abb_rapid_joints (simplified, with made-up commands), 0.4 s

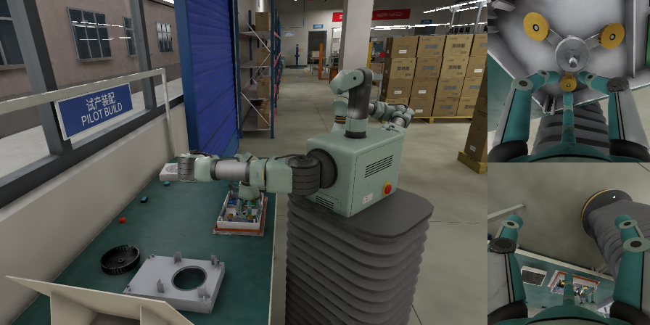R joints 101 75 -80 133 -120 128 65, 325 -343 1044, 1 0 -100, -63 78 0, 142, tips 0 -82 147, 71 41 146, -71 41 146. L joints 89 38 -106 123 -127 91 21, 395 147 862, -1 0 -100, 79 -62 0, 36, tips 0 26 146, 22 -13 147, -22 -14 146. Torso joints 359. Base. Camera -508 827 1545, 75 -55 -36, -60 -80 -3
T_ROB_R: MoveAbsJ [101.0,75.1,-80.0,132.9,-119.9,128.5,64.8], v10, fine, tool0;
T_ROB_R: g_MoveTo 142.1;
T_ROB_R: Set_thumb [0.0,-81.9,146.7];
T_ROB_R: Set_index [71.0,41.0,146.3];
T_ROB_R: Set_middle [-71.3,41.2,146.3];
T_ROB_L: MoveAbsJ [88.8,37.5,-105.6,122.9,-126.9,91.5,21.2], v10, fine, tool0;
T_ROB_L: g_MoveTo 35.6;
T_ROB_L: Set_thumb [0.0,25.9,146.4];
T_ROB_L: Set_index [22.4,-13.0,146.6];
T_ROB_L: Set_middle [-21.7,-13.7,146.2];
Set_torso [358.8];
Set_base [0.0,0.0,0.0];

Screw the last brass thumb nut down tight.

T_ROB_R: Set_thumb [0.0,-82.0,146.3];
T_ROB_R: Set_index [71.1,41.2,146.2];
T_ROB_R: Set_middle [-71.2,41.3,146.4];
T_ROB_L: MoveAbsJ [89.7,37.5,-105.0,123.4,-126.2,92.4,21.8], v10, fine, tool0;
T_ROB_L: g_MoveTo 35.3;
T_ROB_L: Set_thumb [0.0,26.3,146.8];
T_ROB_L: Set_index [22.1,-12.6,146.5];
T_ROB_L: Set_middle [-22.4,-11.6,147.3];
Set_base [0.1,0.0,0.0];
